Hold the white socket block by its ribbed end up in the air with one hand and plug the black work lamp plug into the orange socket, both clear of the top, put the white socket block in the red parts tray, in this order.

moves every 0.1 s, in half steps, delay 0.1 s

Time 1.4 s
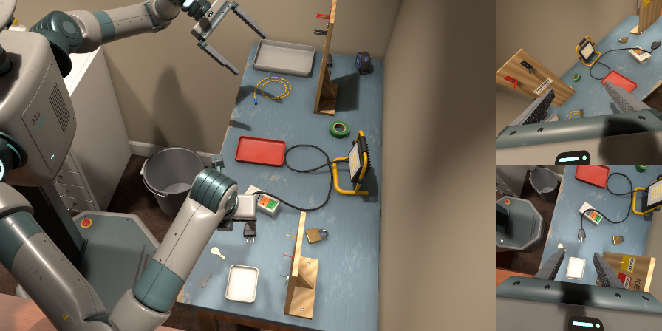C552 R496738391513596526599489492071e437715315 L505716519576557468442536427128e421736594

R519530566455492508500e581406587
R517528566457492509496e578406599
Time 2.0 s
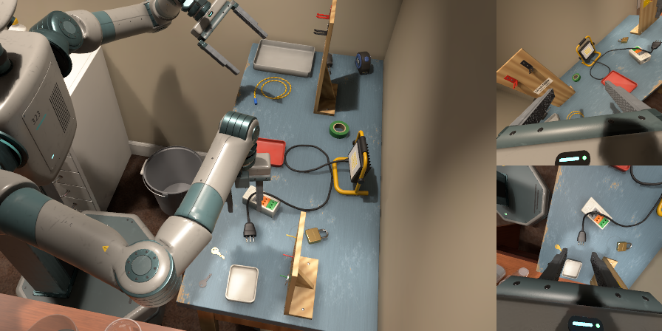C552 R501747408505599489600496502060e456692338 L505716519576557468442536427128e421736594

R515584535467494505500e539478608
R509594515480496502500e525516568
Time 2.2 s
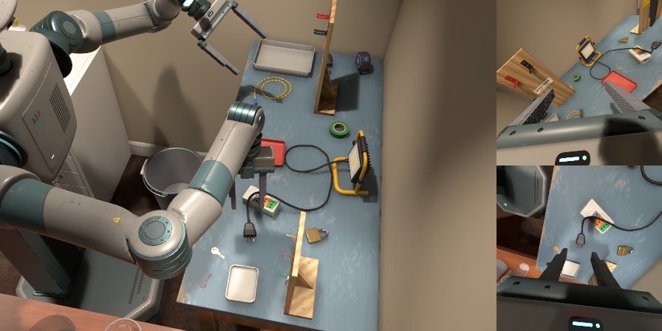C552 R503754414502597475600499505060e463684354 L505717520576557468442536427128e422736594

R502586498
R499568490498498500500
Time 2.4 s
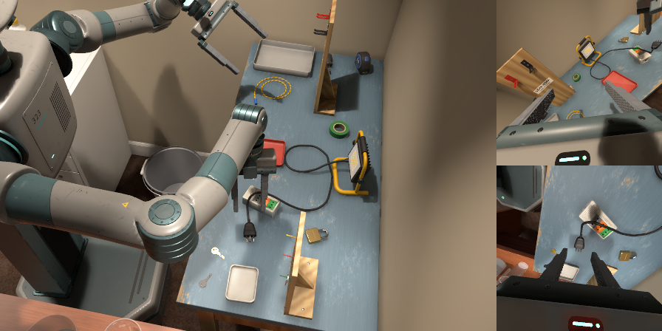C552 R504763414502596471600500506060e464687357 L505717520576557468442536427128e422736594

R499540492
hold
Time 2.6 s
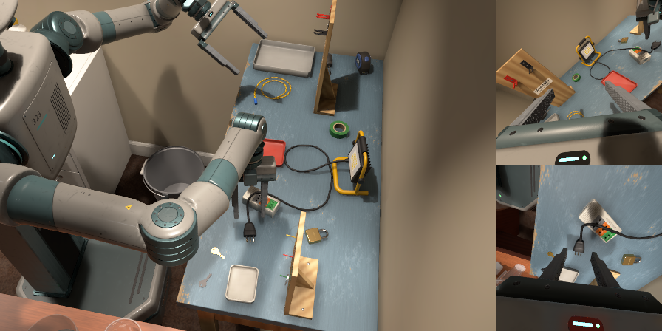C552 R504766413502596471600500506060e464689357 L505716519576557468442536427128e422736594

hold
hold
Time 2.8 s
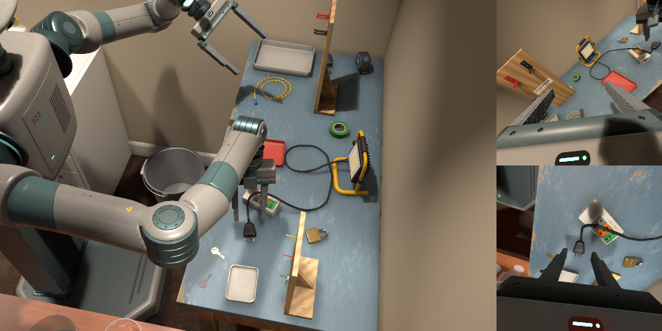C552 R504768413502596471600500507060e464690357 L505716519576557468442536427128e422736594

hold
hold
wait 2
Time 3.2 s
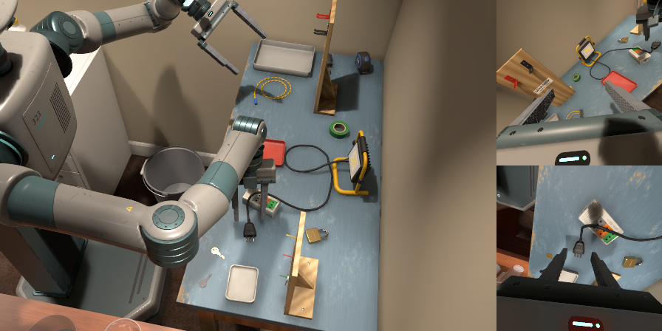C552 R504768413502596471600500507060e464690357 L505716519576557468442536427128e422736594

hold
hold
R496498498
hold
hold
R496496498
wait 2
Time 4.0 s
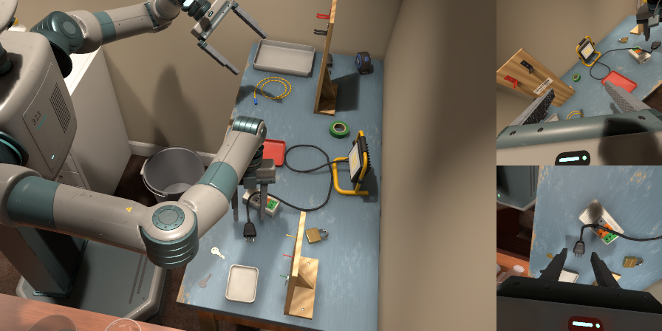C552 R503768413502596471600500507060e464690357 L505716519576557468442536427128e422736594

R498498498
R498502498
R500514496
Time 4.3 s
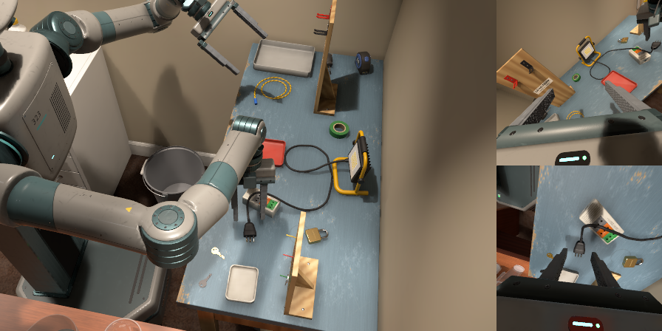C552 R503768413502596471600500507060e464690357 L505716519576557468442536427128e422736594

R498528494500502500500
R499550490
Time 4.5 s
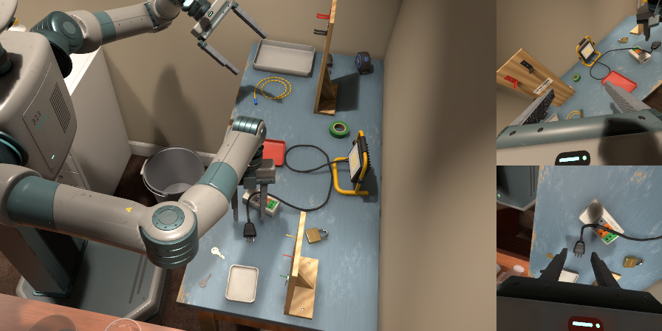C552 R504768413502596471600500507060e464691357 L505716519576557468442536427128e422736594

R499562488
R499558488
